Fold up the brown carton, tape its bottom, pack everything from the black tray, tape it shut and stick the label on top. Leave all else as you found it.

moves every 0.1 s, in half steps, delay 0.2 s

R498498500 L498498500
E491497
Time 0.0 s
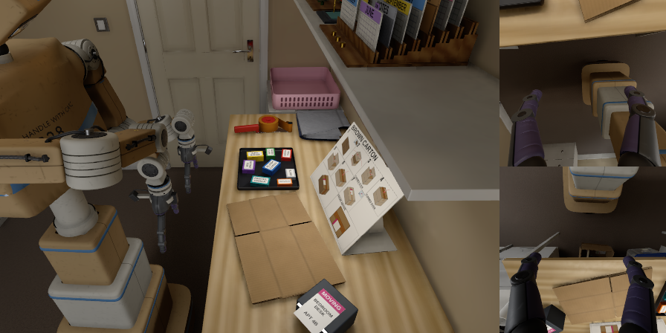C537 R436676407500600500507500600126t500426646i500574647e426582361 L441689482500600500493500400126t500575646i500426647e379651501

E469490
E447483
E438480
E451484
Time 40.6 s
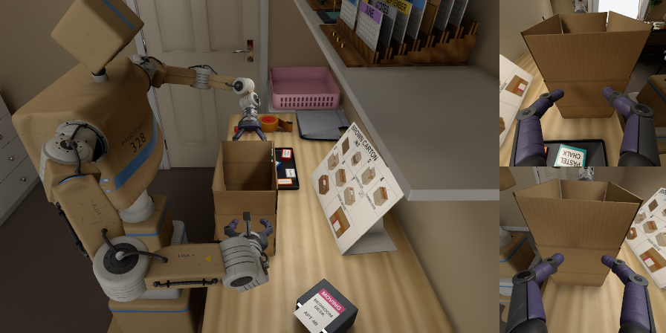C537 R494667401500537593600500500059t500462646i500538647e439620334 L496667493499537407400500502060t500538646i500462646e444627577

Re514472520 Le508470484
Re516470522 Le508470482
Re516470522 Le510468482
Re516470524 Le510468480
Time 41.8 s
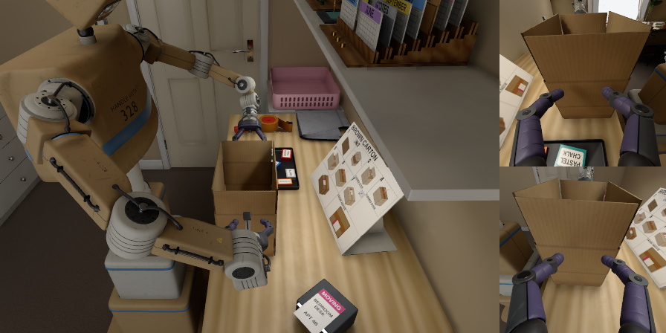C537 R494667401500537593600500500059t500462646i500538647e445605345 L495667493499537407400500502060t500538646i500462646e446611569

hold
hold
hold
hold
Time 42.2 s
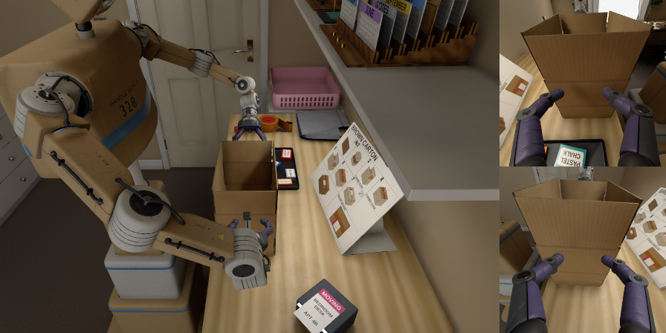C537 R494667401500537593600500500059t500462646i500538647e446604346 L495667493499537407400500501060t500538646i500462646e446610569

R494482504498500500500t500501500i500499500 L496482498t500499500i500501500
R490466506496502500500t500508499i500489498 L494466496502502500500t500492499i500511499
R484448514494502500500t500505500i500496500 L490448490506502500500t500495500i500505500
R480438520492502500500t500509498i500487497 L488438482508500500500t500490499i500514498
R485446530494502500500t500499500i500502500 L488448472506500500500t500501501i500498501
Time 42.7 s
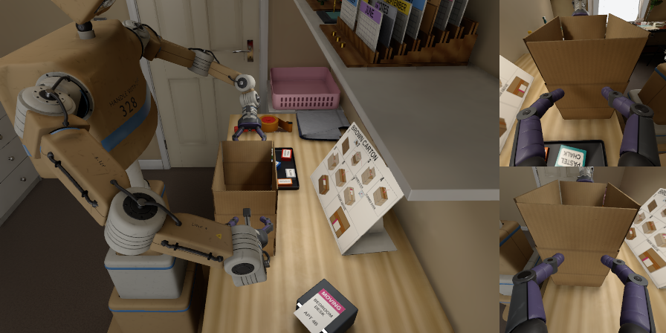C537 R494663402501539592600500499050t500466646i500532646e441603340 L495663493498539408400500502050t500534645i500467646e445609571

R491464536496502500500 L491466466i500497501
R497482534 L497484468500502500500
R498494524 L500494476t500501500
R496498512 L498496488
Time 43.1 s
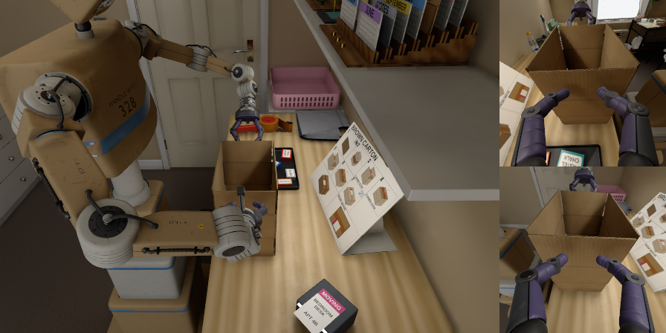C537 R492654408502543590600500497048t500467646i500532646e437603336 L493654487498542409400500502048t500533646i500469647e445608572

Le504494496
R496496502i500500501 Li500499500
hold
L496498500
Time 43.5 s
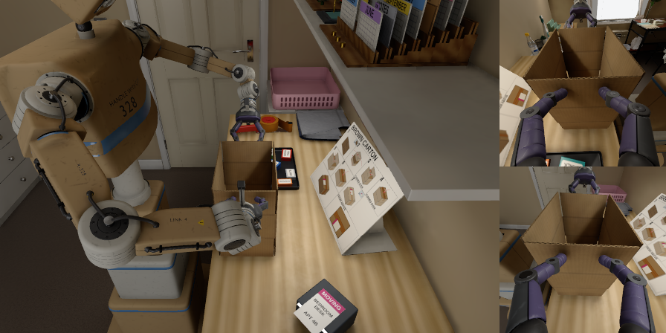C537 R492654410502543590600500497050t500466646i500533646e437603336 L494654484498542409400500503049t500533646i500468647e446607572

R498496508496500500500 L496498492504500500500
R496496520492500500500 L498496482508500500500
R497496534488500500500 L497498468512500500500
R497500546482500500500 L495500456518500500500
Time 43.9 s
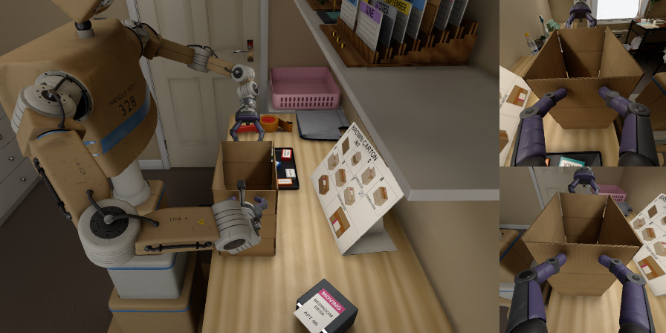C537 R492654411502544590600500497050t500466646i500533647e437603337 L493654483498544410400500503050t500533646i500467647e446607571

R499506554478498500500 L495506450522500498500
R499514554478498498500 L495514446522500498500
R497524552478498498500i500501500 L495524448524500500500
R497532548476500500500 L495530452524500500500
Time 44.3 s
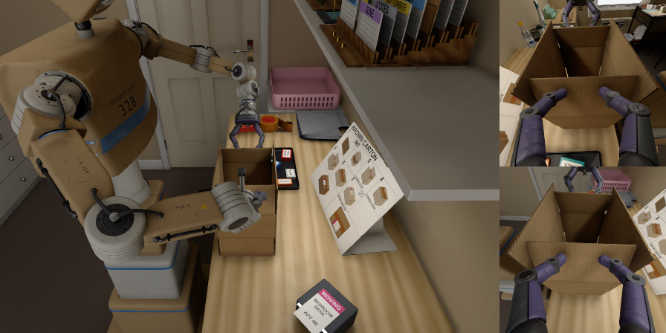C537 R492655420502556583600500498050t500466646i500532647e441603341 L493655475498555417400500502049t500534646i500468646e451607565

R497538540476500500500 L495538462524500500500
R497544534476500500500 L495544468524500500500
R496548522476500500500 L498546480524500500500i500499501
R496548516478500500500 L496546486522500498500i500498501
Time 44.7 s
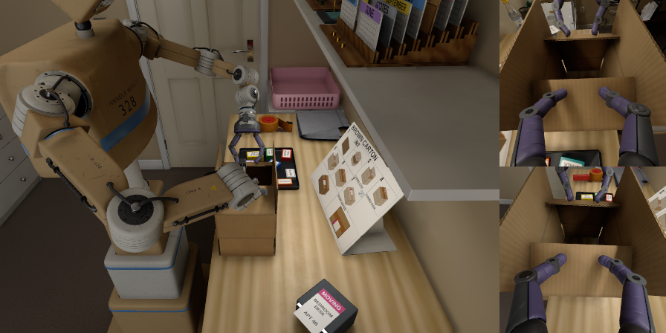C537 R492663428502569573600499498050t500466646i500533646e447605348 L493663467498568427400500502049t500533646i500468646e457607555

R496536508482500500500 L496536494516500498500
R498524504488500500500 L496524498512500500500
L498512500
hold
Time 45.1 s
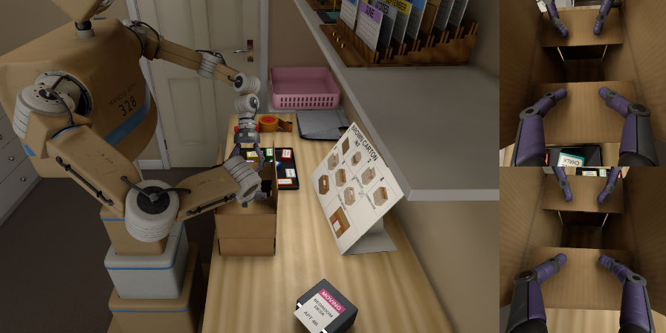C537 R492672430501578563600500498050t500466646i500533646e450606354 L493672464499577437400500502050t500533646i500467647e459607548

R496500500t500500501
Li500499500
R498496500t500493500i500507500 Lt500494500i500506500
R498482498504500500500t500478500i500518500 L498492502498500500500t500488500i500512500
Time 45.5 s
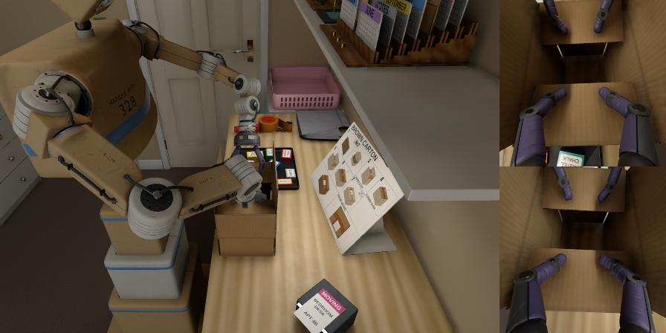C537 R492673430501579562600500498050t500467646i500533646e450606354 L493673464499579438400500502050t500533646i500467647e459607548

R496466492512500500500t500464498i500529500 L496484504494500500500t500488500i500512500
R496440480522500498500t500457494i500534499e481484460 L496470506490500500500t500489500i500513500
R497420470530498497500t500481498i500531496e475478450 L496462508488500500500t500490497i500516495
R504416478532490493500t500497501i500522496 L498456510484500500500t500479491i500530486e496488528
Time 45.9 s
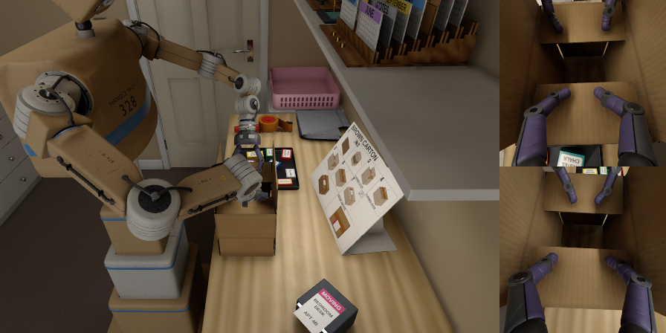C537 R492668430501575566600500498100t500438646i500554648e448604349 L493671464499577436400500502029t500522646i500477647e458607550

R510426496530482485500t500506503i500506499 L498454514484500500500t500476488i500533481
R518436530526470476500i500494502 L500454522482500500500t500486494i500519491
R519454546518468474500t500502500i500491502 L498466522486500500500t500509505i500487507
R511476534508480484500t500501500i500493501 L498482514
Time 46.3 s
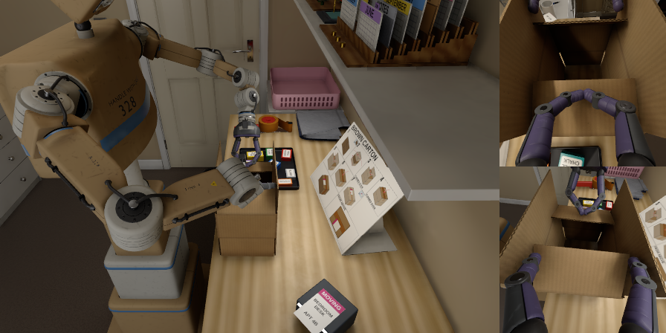C537 R494652427500560580600492506126t500427646i500579645e447600345 L493662466499570429400500502000t500507641i500497640e456605557

hold
Ri500499500 Lt500504501
hold
Ri500501500
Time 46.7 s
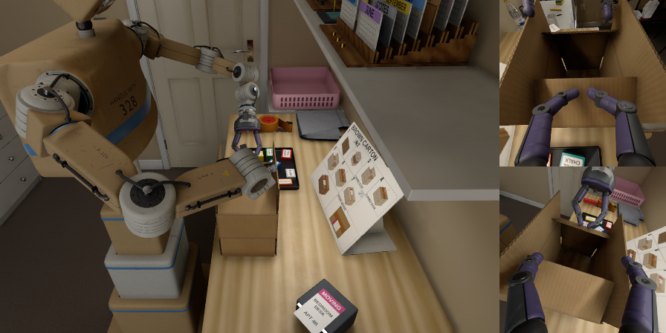C537 R496648432495556583597482518124t500429646i500570646e450599348 L493659469499567426400500502015t500516646i500485646e455605559

R498494506502498498500 L498496502
R500492512504494494500 L496492504498500500500
R507482530506482482500 L496484512494500500500
R515472552505466468500 L500474522490500498500
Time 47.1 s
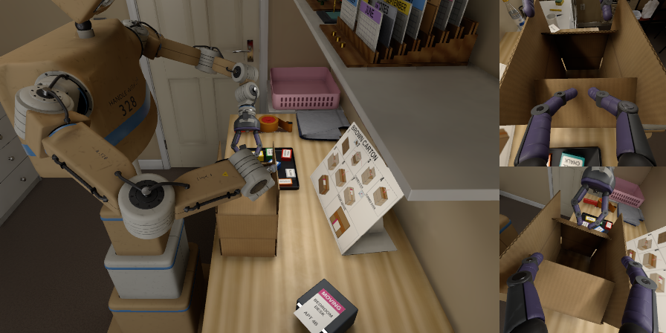C537 R496648433495555584596481518125t500429646i500571646e451599349 L493659469499567425400500502016t500517646i500484647e455605560

R517472564501458460500 L508468524488500496500
R513480562497456458500 L516466520490502494500
R505490552493456460500 L524466510494502490500
R499496540487454460500 L530466501498502488500
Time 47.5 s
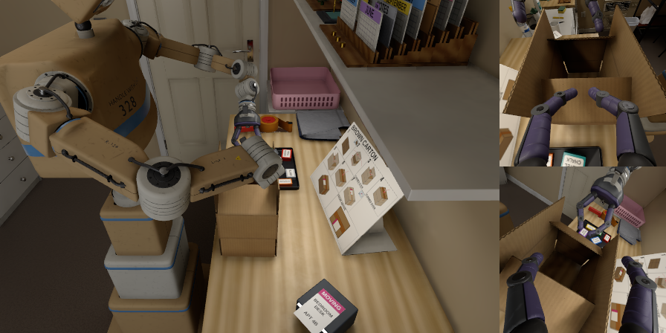C537 R499643443487555583582459540126t500429646i500571646e460592362 L495653472500561421400502502016t500517646i500484647e453604564

R490498528477456462500 L532466499498500488500
R486500520469462463500 L532466499498500488500
R482502512463466465500 L534466499500500486500
R478502504459470467500 L532468497500500486500
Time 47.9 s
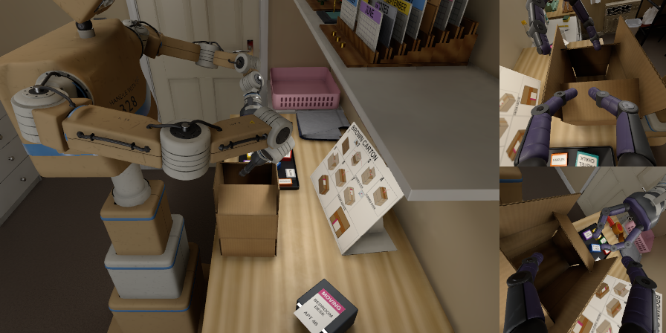C537 R499644451479568570551447568126t500429646i500571646e466581376 L502647473504559420401510503016t500517646i500484647e455600563

R476500496453474467500 L534468493502500486500
R474500492451476469500 L534470489504498484500
R474500490450478471500 L536474487506496484500
R474502488450480471500e491440578 L536478489508496486500
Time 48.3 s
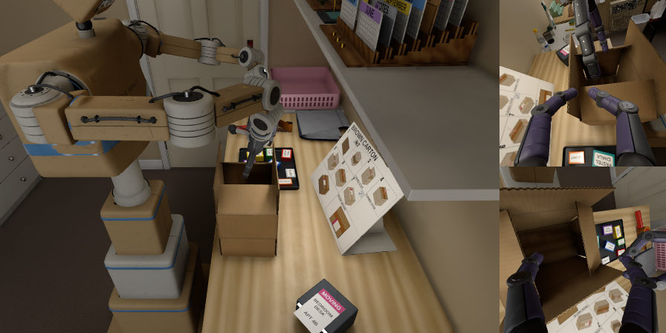C537 R496645451486590541522462590126t500429646i500571646e467570385 L510641473509559420402520503016t500517646i500484647e458596561

R476516488454484475500e487452580 L540482491508496486500
R480536488464488481500 L540488493504498486500
R488560492478492488500 L536496495502498486500
R492580496490496494500 L530502495500498488500
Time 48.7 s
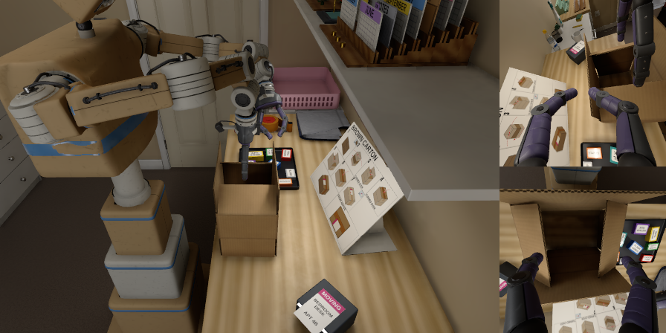C537 R492648448501600508504492600126t500429646i500571646e465562399 L518637471517561423405530502017t500517646i500484647e461593556

R496580498 L516516496500498492500
R496568498 L504528496500500494500
R496548498500500498500t500501500 L494528498
R494532496 L492520498
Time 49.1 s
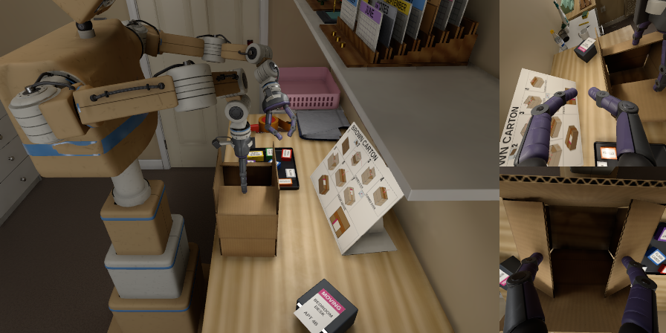C537 R491664448505600500501500600126t500428646i500571646e465571404 L524639471522560423407537502017t500517646i500484647e462595554

R496516498 L494510498
R496506498
hold
Rt500500501i500500501
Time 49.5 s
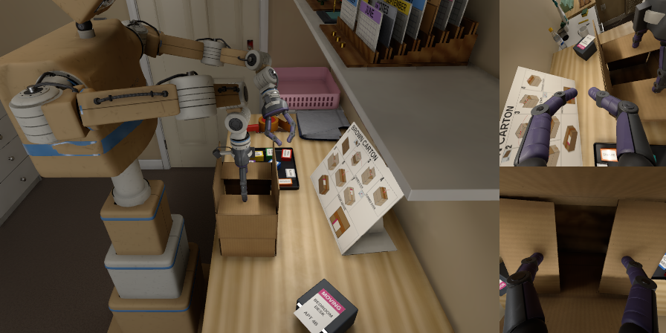C537 R491669448506600500501500600125t500429646i500571646e465574405 L524644471523560423407538502017t500517646i500484647e461597554

hold
hold
hold
L496496496
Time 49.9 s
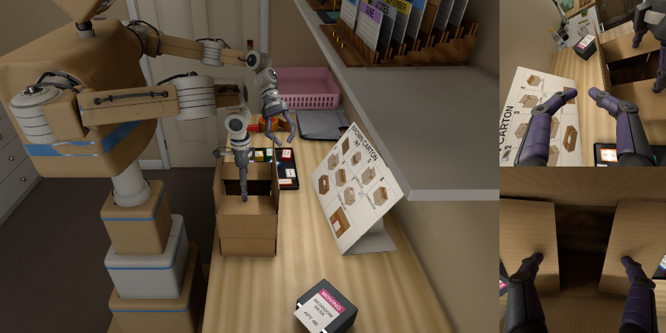C537 R491669448506600500501500600125t500429647i500570647e465574405 L524644471523560423407538502017t500517646i500484647e461597554

Rt500503501i500496501
Rt500507502i500490503
Rt500508502i500489503
hold
Ri500492502
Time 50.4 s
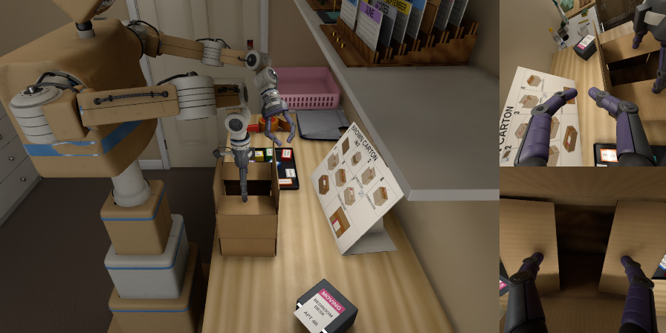C537 R491669448506600500501500600121t500430647i500568648e465574405 L524643471523560423407538502017t500517646i500484647e461597554

Rt500503500i500496500
Rt500500499i500500499 L496498498
Rt500498499i500501499 L492502498
Ri500502500 L484506498
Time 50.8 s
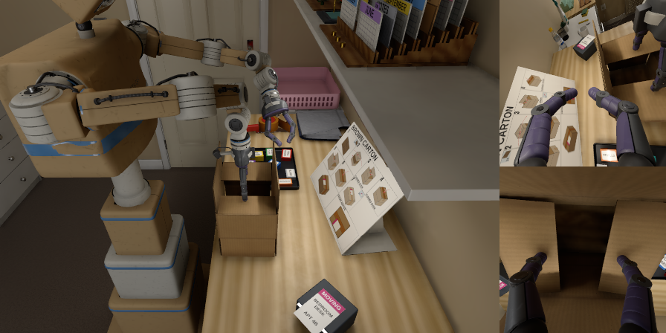C537 R491670448506600500501500600114t500434647i500564648e465575405 L524644470523560423407538502017t500517646i500484647e461597554

Rt500497500i500503500 L472508498
Ri500504499 L462508499e486510520
L456510499e484512522
L454514501t500502501e482516522
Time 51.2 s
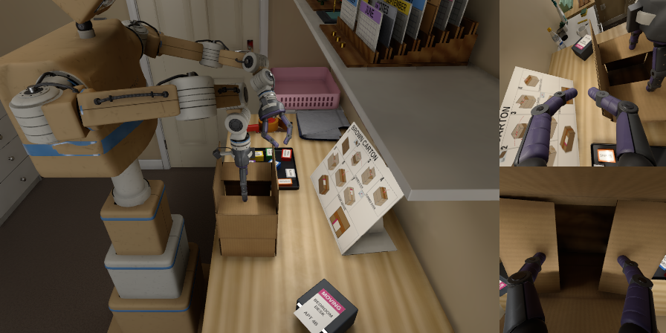C537 R491670448506600500501500600117t500432647i500566648e465574405 L519645470523559423407538502014t500515645i500484647e459599558

Rt500499499 L452520501t500504502e480520520
Ri500502499 L454526501t500506502e480520518
L458532501t500509503
Rt500499500 L464534501t500511503
